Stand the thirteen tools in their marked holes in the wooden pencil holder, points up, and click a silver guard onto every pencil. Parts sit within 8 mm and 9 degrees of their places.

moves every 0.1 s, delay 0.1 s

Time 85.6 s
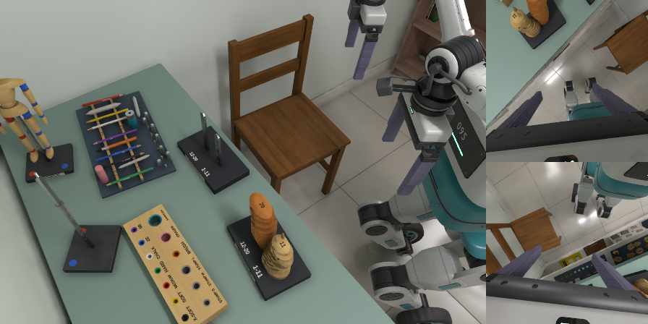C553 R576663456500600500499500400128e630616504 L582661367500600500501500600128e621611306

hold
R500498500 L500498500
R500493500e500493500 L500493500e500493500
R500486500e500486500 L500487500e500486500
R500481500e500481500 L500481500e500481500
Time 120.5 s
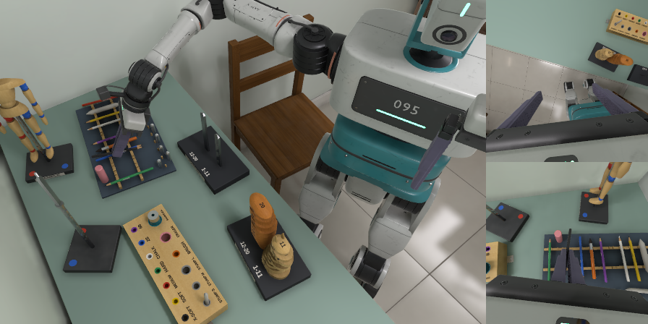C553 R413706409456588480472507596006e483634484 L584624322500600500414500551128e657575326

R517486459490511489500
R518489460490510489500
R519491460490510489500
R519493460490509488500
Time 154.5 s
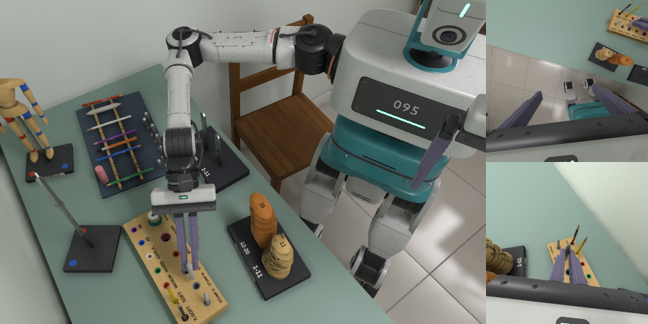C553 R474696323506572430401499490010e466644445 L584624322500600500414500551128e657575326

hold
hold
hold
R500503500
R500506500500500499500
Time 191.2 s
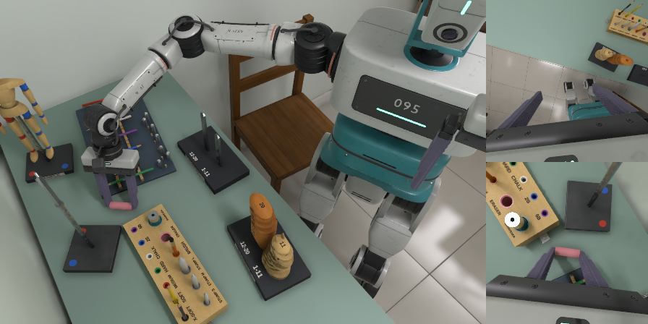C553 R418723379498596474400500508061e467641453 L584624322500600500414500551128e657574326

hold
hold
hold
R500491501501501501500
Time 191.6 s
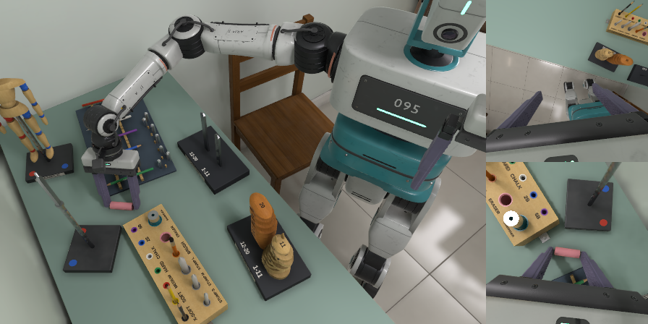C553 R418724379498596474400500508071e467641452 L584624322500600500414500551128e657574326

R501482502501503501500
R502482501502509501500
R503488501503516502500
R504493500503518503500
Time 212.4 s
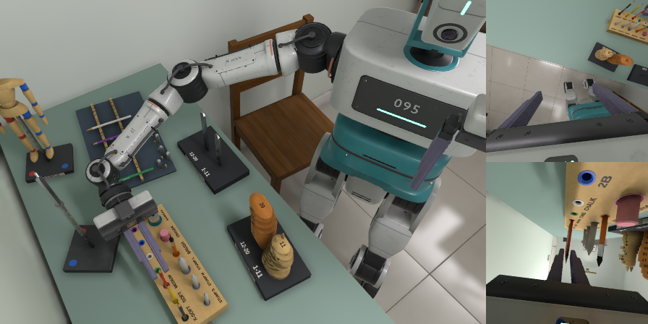C553 R458695320556525421582500558016e467656428 L584624322500600500414500551128e657574326

R496494506
R493487513500499501500
R497481523501495506500
R504478531501492511500
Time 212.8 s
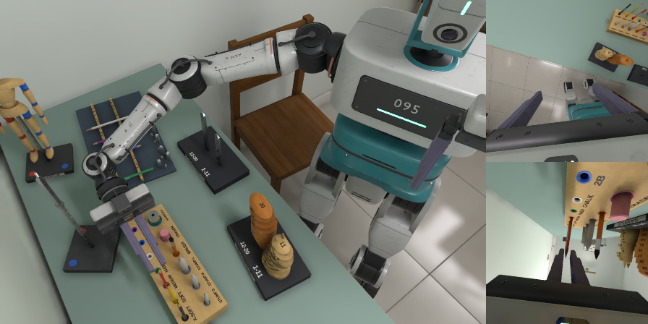C553 R457691324557526422581501559016e467654430 L584624322500600500414500551128e657574326

R508483533501490513500
R509490532502488514500
R508496530502487515500
R507498530502487515500
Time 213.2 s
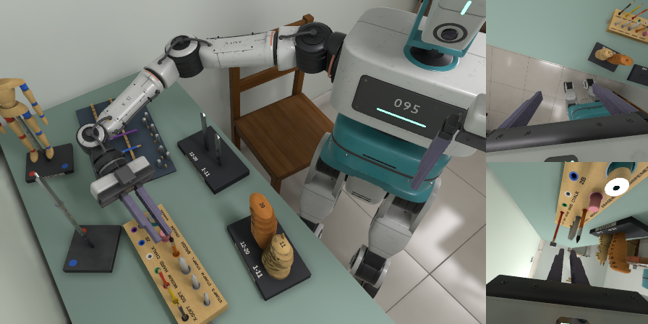C553 R460685338562540432569515571016e465646440 L584624322500600500414500551128e657574326

R505501530502487514500
R502503530502487514500
R499504529503486514500
R496505529503486514500
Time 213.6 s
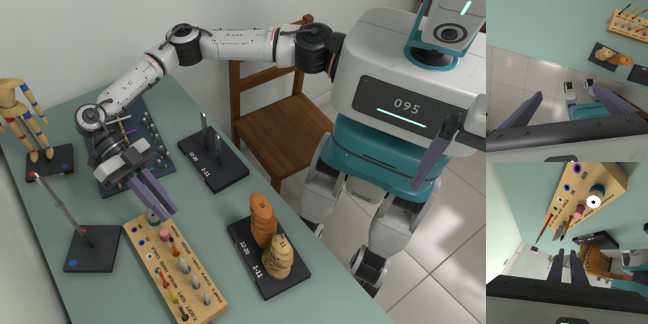C553 R461685351563556446549526583016e466642446 L584624322500600500414500551128e657574326

R494506529503487513500
R491508530504487513500
R488509529504486513500
R485510529504486513500
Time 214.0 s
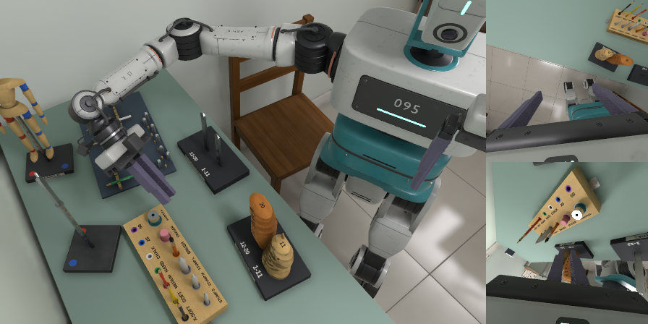C553 R458688364559571461525529592016e466640448 L584624322500600500414500551128e657574326

R482511529505486513500
R478511529505486513500
R475512528505486512500e498494494
R473514527506486512500
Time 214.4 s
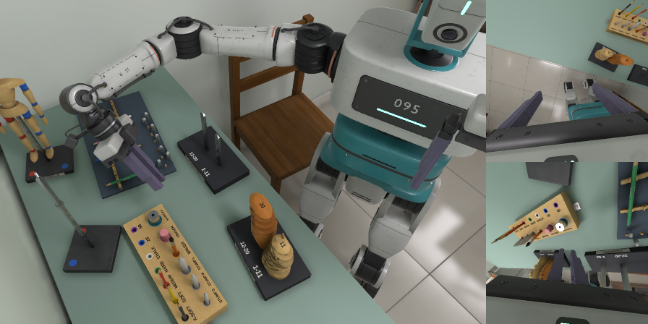C553 R449693377550584478500525597016e466638448 L584624322500600500414500551128e657574326

R469515527506486512500
R466517528506485511500
R463519527507485511500
R460521525507486512500
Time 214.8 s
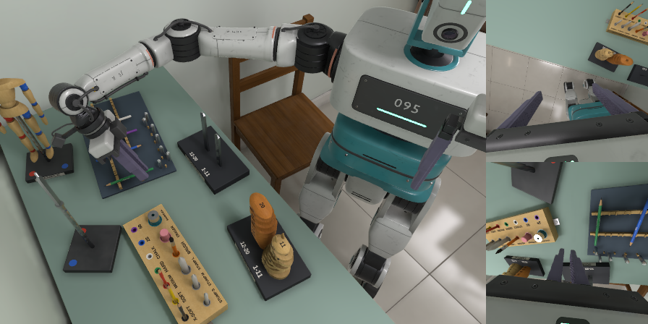C553 R435700389539592496475515596016e465637443 L584624322500600500414500551128e657574326

R461524523507487511500
R464525520506489509500
R475522512504493506500
R488516505502496503500
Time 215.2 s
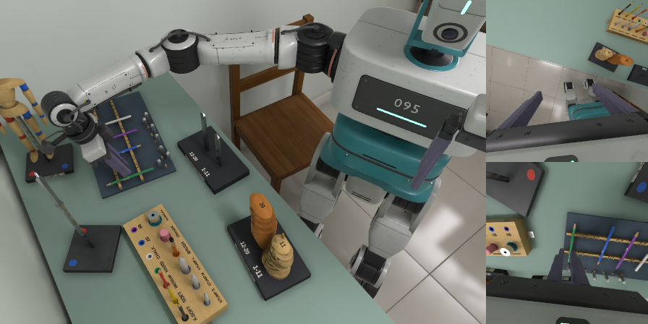C553 R420710398525596510457501590016e464639435 L584624322500600500414500551128e657574326

R496508502
hold
hold
hold
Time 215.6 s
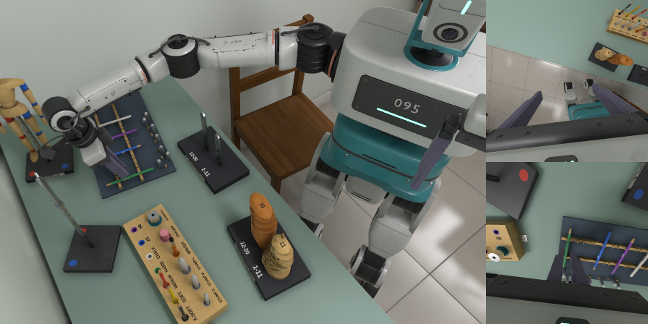C553 R418713399524596512455500589016e464640432 L584624322500600500414500551128e657574326

R500505500
R501510500500501501500
R502514500
R501515500500501500500
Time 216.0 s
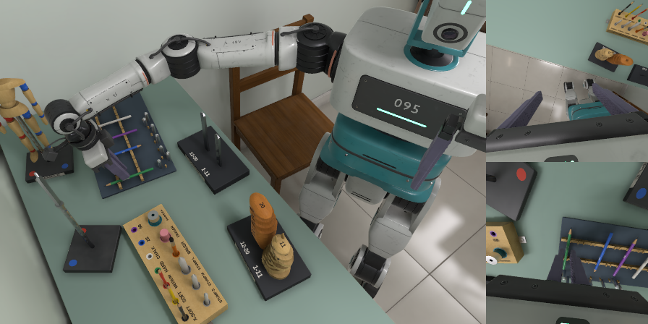C553 R418716399523597512456499590016e464641433 L584624322500600500414500551128e657574326

R501514500
R501511500
R501508500
R501505500
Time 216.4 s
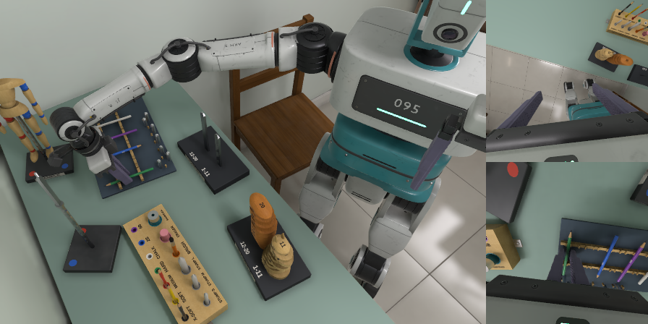C553 R419721399523597512456499590016e465643433 L584624322500600500414500551128e657574326

hold
hold
R499500500500500500484
hold
R500500500
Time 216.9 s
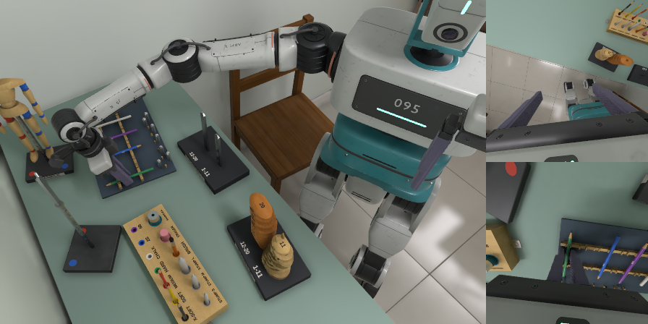C553 R419722399523597512456500590016e465644433 L584624322500600500414500551128e657574326

hold
hold
hold
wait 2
R501491500499500500500
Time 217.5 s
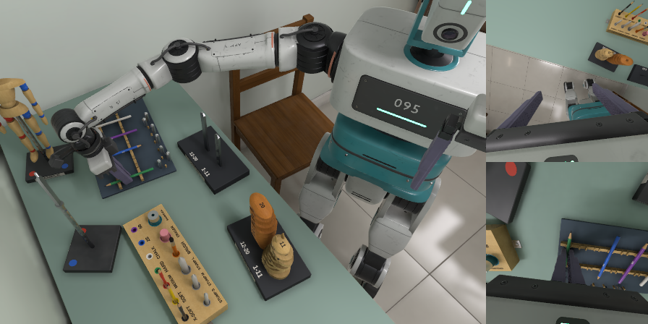C553 R419722399523597512456500590006e465644432 L584624322500600500414500551128e657574326

R503480498498499500500
R510472493494495502500
R517468487489492503500
R522470484486490503500
